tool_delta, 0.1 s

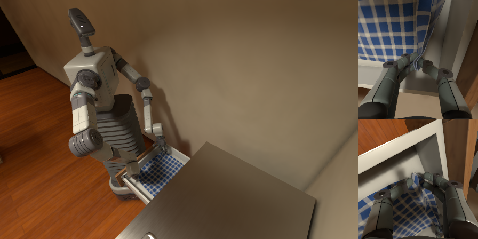R -384 1066 685, -23 89 40, -43 -46 78, 20, tips 0 -19 145, 12 19 146, -12 18 146. L -193 1062 895, 6 99 -11, -74 12 66, 0, tips 0 6 147, 12 -7 148, -12 -6 148. Camera 1747, -4 63 77, 100 6 0

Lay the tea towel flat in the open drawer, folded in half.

R500497515497497507501t500500500i500500500m500500500 L500500500t500486493i500511495m500511495
